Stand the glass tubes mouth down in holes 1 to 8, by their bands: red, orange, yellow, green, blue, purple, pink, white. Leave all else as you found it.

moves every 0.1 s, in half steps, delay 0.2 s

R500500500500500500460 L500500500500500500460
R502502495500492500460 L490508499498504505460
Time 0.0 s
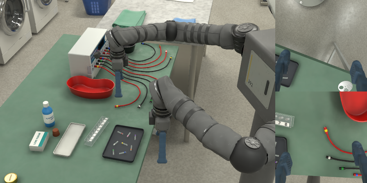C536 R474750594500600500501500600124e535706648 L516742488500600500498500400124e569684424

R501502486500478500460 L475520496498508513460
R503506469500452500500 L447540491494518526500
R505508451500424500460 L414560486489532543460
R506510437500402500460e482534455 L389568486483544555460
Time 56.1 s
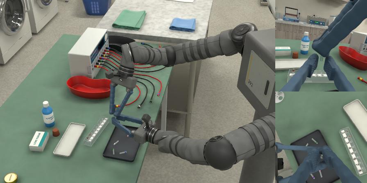C536 R471744539472586459418500557005e532728626 L471751542417500556556500583013e557703445

R443520525500496500500 L557496480500510500500
R426534527500492500500 L574492489500512500500
R418546525500488500500 L580488508500512500500e515484469
R418556521500486500500 L570484527500512500500
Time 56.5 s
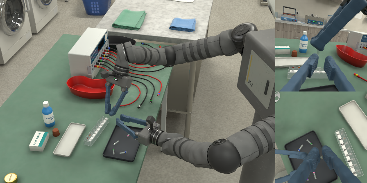C536 R463747542473587458416500555005e532728624 L479750539420500560560500580013e560702439

R422566516501484502500 L549486535500510500500
R431576511501482502500 L528490530
R439582506501482502500
R453580506501484502500
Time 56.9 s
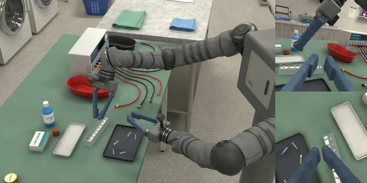C536 R449758545478587455411501545005e530729618 L488748544423500564564500577013e561700437

R471566502499488503500
R485546502499492503500
R494526501
hold
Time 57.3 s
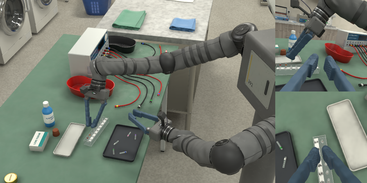C536 R444768546481587454408501539005e530730613 L489748545424500564564500576013e560700438

hold
R500502500
hold
hold
R500502500
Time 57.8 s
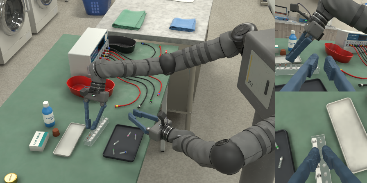C536 R444769546481586454408500539005e530731612 L489748545424500564564500576013e560700438

R500504500
R500508500
R500510500
R500512500
R500512500
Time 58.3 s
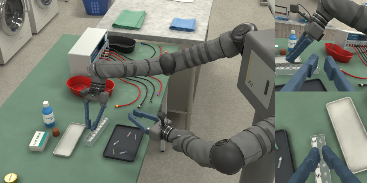C536 R444770546481586454408500539005e530731612 L489748545424500564564500576013e560700438

R500512500
R500514500
R500514500
R500514500
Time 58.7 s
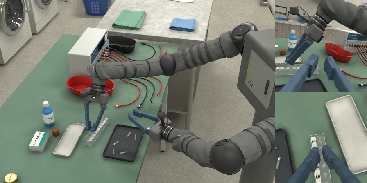C536 R444772546481586454408500539005e530732612 L489748545424500564564500576013e560700438

R500510500
R500508500
hold
hold
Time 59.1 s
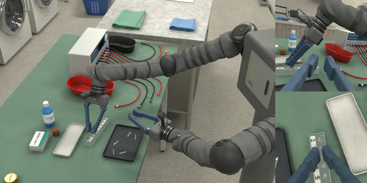C536 R444774546481586454408500539005e531733612 L489748545424500564564500576013e560700438

hold
hold
R500500500500500500505
hold
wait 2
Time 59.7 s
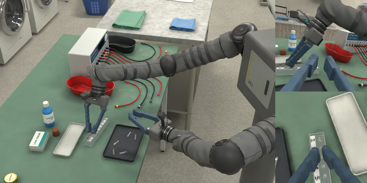C536 R444774546481586454408500539011e531733612 L489748545424500564564500576013e560700438

hold
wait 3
R500492500 L503500496510500492500
R502484499 L506500490521498484500
R504470495502504499500 L511500478539496467500
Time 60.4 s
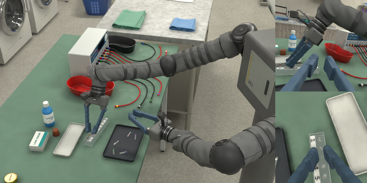C536 R444774546481586454408500539011e531733612 L489748545424500564564499576013e561700438

R510460492505512497500 L515500469557492454500e533542456
R516456487512536493500 L518500462570492445500
R523458483520564487500e490484483 L522500461575490442500
R532468480527590478500 L521500459577490441500
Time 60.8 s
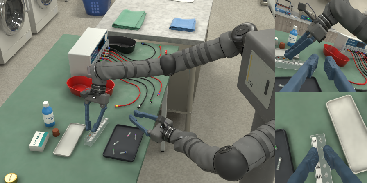C536 R445770545479587456410500543011e530731613 L490748542422500562560470575013e565707432

R536474475529606470500 L519500460575490445500
R543484474525618463500 L516500466564492455500
R544490473523622460500 L511500475548494467500
R548498471515626457500 L507500484530496481500e520520487
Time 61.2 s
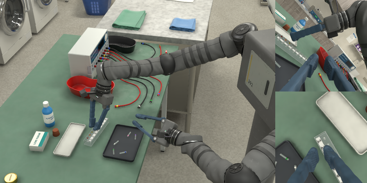C536 R450765542476595480440502580011e527726604 L493748535418500558539426555013e574716424

R549504468508626457500 Le508506493
R548510467501628465500
R547516465498628476500
R543522467498628488500
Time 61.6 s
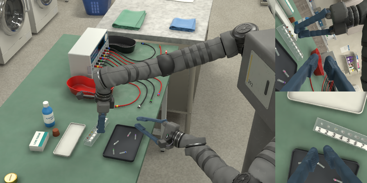C536 R459765536495600499515501599011e524718589 L495748533417500556528414542013e576719423

R542528468500626496500
R536534471499626498500
R532538475500622500500
R521534484500596500500
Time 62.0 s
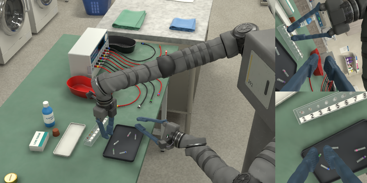C536 R466769531500600501576500565011e525719587 L495748533417500556528413541013e576719423

R512524489498566501500
R508514486498540501500e487466518
R504512495497530499500e477430533
R499508503499520498500e478430531
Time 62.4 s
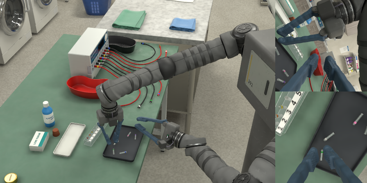C536 R468773528500600500597500526011e525720589 L495748533417500556528414542013e576719423

hold
R498502505
hold
hold
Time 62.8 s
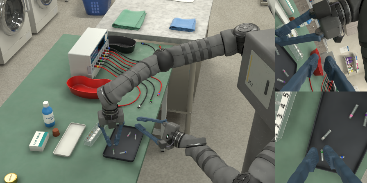C536 R468774528500600500598500517011e522711592 L495748533417500556528414542013e576719423

hold
R501506497500502500500
R503514496500504500500e500494500
R503526494500508500500e497486499
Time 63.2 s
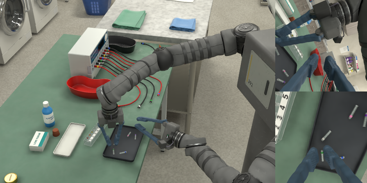C536 R468774528500600500599500517011e522711592 L495748533417500556528414542013e576719423

R503534494500512500500e496478497
R502534495500512500500e496478497
R501530497500510500496e496484497
R499518498
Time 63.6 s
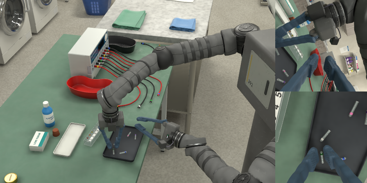C536 R469779527500600500599500512011e522708591 L495748533417500556528414542013e576719423

R500512500
hold
R501504502500502500500
hold
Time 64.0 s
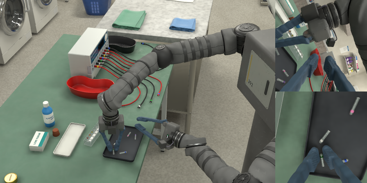C536 R469781527500600500600500509004e522707591 L495748533417500556528414542013e576719423

hold
hold
R500496500 L497500502
R501488502500498500500e497484504 L493500504
R499472503500492500500 L487498510
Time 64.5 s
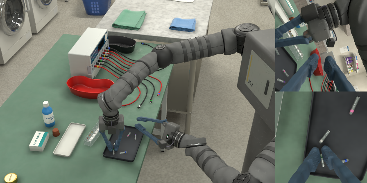C536 R469781527500600500600500508004e522707591 L495748533417500556528414542013e576719423

R499456503500482500500 L482498512
R499448507500456500500 L478500514
R500444512500430500500 L477500517
R498442517500406500500 L477500517
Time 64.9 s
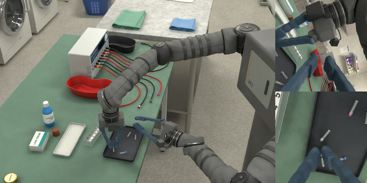C536 R469775528500600500597500523004e521703593 L492748535417500556528414541013e574719425

R497444520500392500500 L477500515
R498446522502386499500 L477500515
R499446523503384501500 L477500515
R498446526506382506500 L477500515
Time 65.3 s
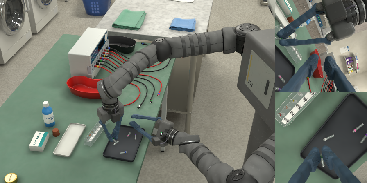C536 R469767531499600500574501568004e521701597 L488748537417500556528414541013e572719428

R498446526506382515500 L476500518
R496448525506382527500 L476500518
R496448525503384537500 L477500515
R498448526498384545500 L477500517
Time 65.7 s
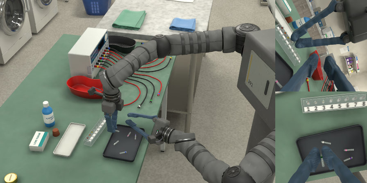C536 R468758535492600500516501599004e521700603 L484748540417500556528414541013e570720431

R500448525491384546500 L477500517
R505446522483384544500 L477500515
R511450516478388539500 L477500515
R514460508476408531500 L480500513
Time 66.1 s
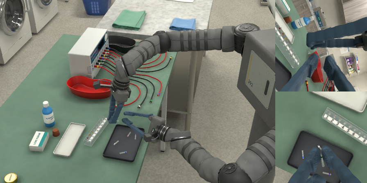C536 R468750538472595484453501588004e524706622 L481748542417500556528414541013e567720434

R516472500480430522500 L485500511
R512484498487458514500
hold
hold
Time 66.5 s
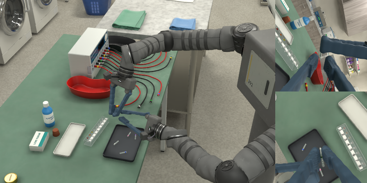C536 R471744539471587461419500559004e530712634 L478748544417500556528414542013e566720437

hold
hold
hold
L497500502
L493500504e492492507
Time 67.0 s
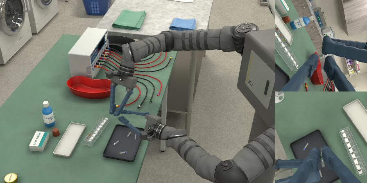C536 R471744539471586459417500556004e530713635 L478748544417500556528414542013e566720437

L487500510
L482498512
L482498512
L485498511
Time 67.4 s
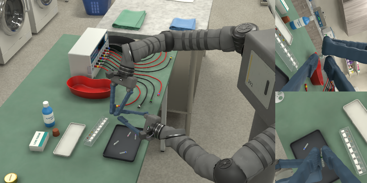C536 R471744539471586459418500557004e530713635 L476748546417500556528414542013e565719438

hold
hold
hold
L501500502500500500494
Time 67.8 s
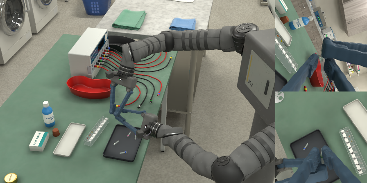C536 R471744539471586459418500557004e530713635 L474748547417500556528414542013e564719440

hold
hold
L500500500
hold
hold
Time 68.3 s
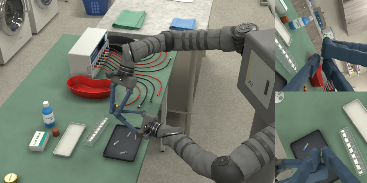C536 R471744539471586459418500557004e530713635 L474748547417500556528414542005e564719440

R500500500500500500506
hold
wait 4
L500502500493500504500
L499506498480500513500
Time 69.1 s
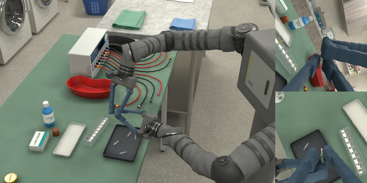C536 R471744539471586459418500557012e530713635 L474748547417500556528414542005e564719440

L494510494457500529500
L491514489429500549500
L489514484409500562500e471434518
L487514480398500571500e470424524
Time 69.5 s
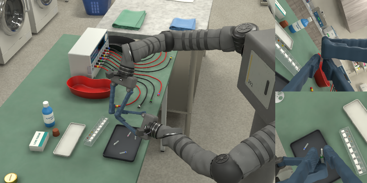C536 R471744539471586459418500557012e530713635 L473749546417500556542434562005e562716441

L486510478404500565500
L488506482420500554500
R500500500500500500495 L490502487446500535500
L494500494470500519500
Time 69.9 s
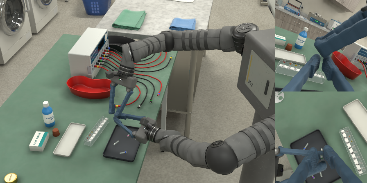C536 R471744539471586459418500557012e530713635 L471751542417500556556490582005e558705444

hold
hold
L500500500500500500507
hold
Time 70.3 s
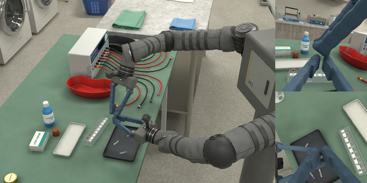C536 R471744539471586459418500557005e530713635 L471751542417500556556500583005e557702445

hold
hold
hold
hold
R493502504 L503500498
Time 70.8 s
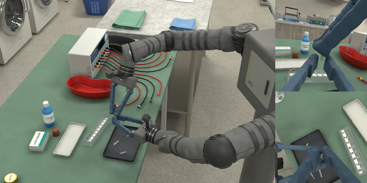C536 R471744539471586459418500557005e530713635 L471751542417500556556500583013e557702445

R483504510 L511500491
R465510519500498500500 L525500484
R446520530500496500500 L541498475
R431532536500492500500 L555494476500500500540e517490461
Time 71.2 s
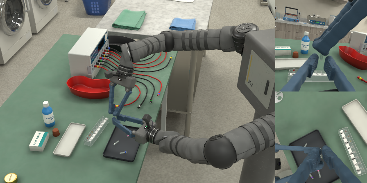C536 R468745541472587459417500556005e530713635 L473751540417500556556500583013e558702444

R425544537500488500500 L563488481500500500540e518488462
R425558535500484500500 L556484494500500500540e513488474
R428568531500484500500 L539486508500500500540
R434576525501482502500 L521488513500500500540
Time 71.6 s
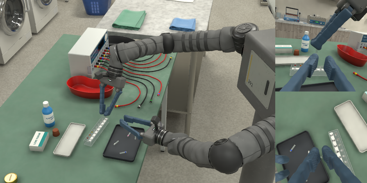C536 R456752547476587457413501550005e530716632 L483749538417500556556500583026e560700438

R444582519501482502500 L509492511500500500540
R459580516499484503500 L503496505501502502540
R475566509499488503500 L501498502501500502539
R487546505 L500500500500500500500
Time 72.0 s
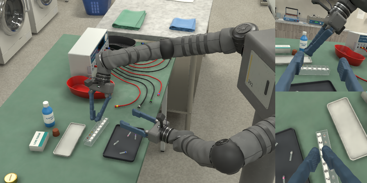C536 R447765550480587454409501541005e529720626 L484748540417500556556500583099e560700438

R494526501
hold
hold
R500500500500500500500
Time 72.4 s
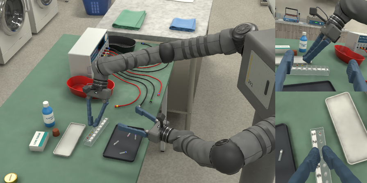C536 R446769550480586454408500539005e529722625 L484748540417500556556500583110e560700438

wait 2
R500500500
R500502500
R500506500
R500508500
R500508500
R500508500
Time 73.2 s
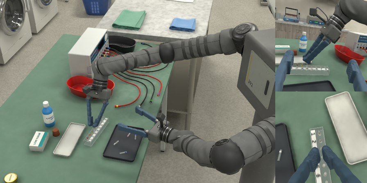C536 R446770550480586454408500539005e529723624 L484748540417500556556500583110e560700438

R500510500
R500512500
R500514500
R500514500
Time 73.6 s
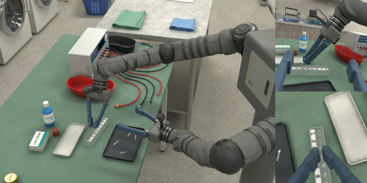C536 R446771550480586454408500539005e530723624 L484748540417500556556500583110e560700438

R500514500
R500512500
R500510500
hold
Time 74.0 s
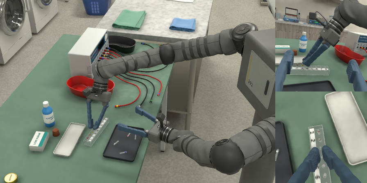C536 R446774550480586454408500539005e530724624 L484748540417500556556500583110e560700438

hold
hold
R500500500500500500505
hold
hold
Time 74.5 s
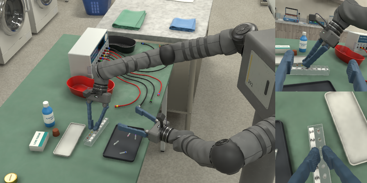C536 R446774550480586454408500539005e530725624 L484748540417500556556500583110e560700438

hold
hold
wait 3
R502488499 L509500495510500494460
R505476497 L520500487522500486460
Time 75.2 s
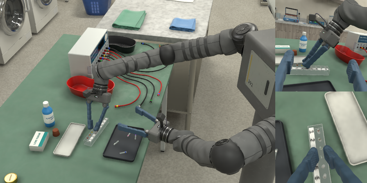C536 R446774550480586454408500539011e530725624 L484748540417500556556500583110e560700438

R516460489502496499500 L540500473543500471460
R530450476506488499500 L556500462560500460460e550540433
R549452464514462497500 L566500454573500450460e565548423
R561460457524434494500 L572500448580500446460e574552420
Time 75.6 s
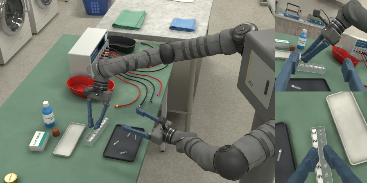C536 R449768548482587454407500536011e529723625 L491748535417500556553471579065e565704431

R569474452534406495500 L572500448582500445460e580554421
R576484451543388499500 L570500449578500447482
R577494450547378506500 L560498460565502457500
R576500451546374513500 L545500470549502468500
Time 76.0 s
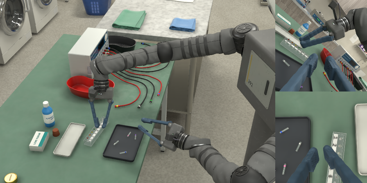C536 R460764541503595468401498486011e525716614 L503748527417501556537426556013e577713419

R571508451544372521500 L527500483530502481500
R569512450537370525500
R568518449524372523500 L503498496505500497500
R566526450513372516500 L502500499
